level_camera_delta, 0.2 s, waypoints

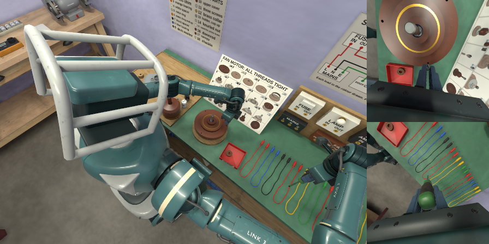R 440 656 154, 0 100 0, 94 0 35, 29. L 216 806 488, 0 100 0, 65 0 76, 8. Base. Camera 928, -3 85 52, 100 3 0

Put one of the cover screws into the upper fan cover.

R500499500500500500472 L500503500500500500497 B500500500
